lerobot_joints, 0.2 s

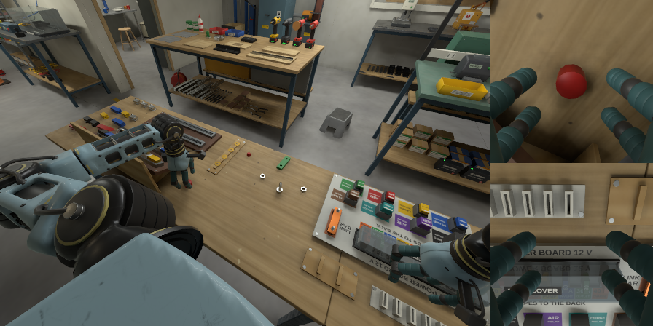R joints 68 39 -68 113 -103 103 143, 425 -116 1013, 1 1 -100, -28 96 1, 54, tips 18 -35 131, 19 35 131, -19 35 131, -19 -35 131. L joints 112 126 -120 118 -106 85 -136, 248 522 925, 0 0 -100, -66 -75 0, 54, tips 19 35 131, 19 -35 131, -19 -35 131, -19 35 131. Torso joints 755. Base. Head 46 46. Camera 108 60 1456, 48 50 -72, 72 -69 0
{"right_j1.pos": 68.4, "right_j2.pos": 38.7, "right_j3.pos": -68.0, "right_j4.pos": 112.6, "right_j5.pos": -103.4, "right_j6.pos": 102.7, "right_j7.pos": 142.9, "right_grip.pos": 48, "right_thumb_x.pos": 18.4, "right_thumb_y.pos": -35.2, "right_thumb_z.pos": 130.9, "right_index_x.pos": 18.6, "right_index_y.pos": 34.7, "right_index_z.pos": 130.7, "right_middle_x.pos": -18.6, "right_middle_y.pos": 34.7, "right_middle_z.pos": 130.9, "right_ring_x.pos": -18.6, "right_ring_y.pos": -34.7, "right_ring_z.pos": 130.6, "left_j1.pos": 112.0, "left_j2.pos": 125.6, "left_j3.pos": -120.0, "left_j4.pos": 117.5, "left_j5.pos": -106.5, "left_j6.pos": 85.4, "left_j7.pos": -135.6, "left_grip.pos": 48, "left_thumb_x.pos": 18.6, "left_thumb_y.pos": 35.2, "left_thumb_z.pos": 131.3, "left_index_x.pos": 18.6, "left_index_y.pos": -34.9, "left_index_z.pos": 131.0, "left_middle_x.pos": -18.6, "left_middle_y.pos": -34.6, "left_middle_z.pos": 131.1, "left_ring_x.pos": -18.6, "left_ring_y.pos": 34.6, "left_ring_z.pos": 130.7, "t1.pos": 755.4, "forward.pos": 0.0, "left.pos": 0.0, "turn_left.pos": 0.0, "pan.pos": 46.4, "tilt.pos": 46.1}

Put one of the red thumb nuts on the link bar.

{"right_j1.pos": 66.2, "right_j2.pos": 55.6, "right_j3.pos": -63.0, "right_j4.pos": 122.6, "right_j5.pos": -97.6, "right_j6.pos": 102.8, "right_j7.pos": 136.8, "right_grip.pos": 49, "right_thumb_x.pos": 18.8, "right_thumb_y.pos": -35.9, "right_thumb_z.pos": 130.5, "right_index_x.pos": 18.6, "right_index_y.pos": 35.4, "right_index_z.pos": 130.6, "right_middle_x.pos": -18.6, "right_middle_y.pos": 35.0, "right_middle_z.pos": 130.9, "right_ring_x.pos": -18.6, "right_ring_y.pos": -35.3, "right_ring_z.pos": 130.5, "left_j1.pos": 112.0, "left_j2.pos": 125.6, "left_j3.pos": -120.0, "left_j4.pos": 117.6, "left_j5.pos": -106.6, "left_j6.pos": 85.4, "left_j7.pos": -135.5, "left_grip.pos": 49, "left_thumb_x.pos": 18.6, "left_thumb_y.pos": 35.4, "left_thumb_z.pos": 131.4, "left_index_x.pos": 18.6, "left_index_y.pos": -35.2, "left_index_z.pos": 131.0, "left_middle_x.pos": -18.6, "left_middle_y.pos": -35.0, "left_middle_z.pos": 131.1, "left_ring_x.pos": -18.6, "left_ring_y.pos": 35.0, "left_ring_z.pos": 130.7, "t1.pos": 755.3, "forward.pos": 0.0, "left.pos": 0.1, "turn_left.pos": 0.0, "pan.pos": 46.4, "tilt.pos": 46.1}
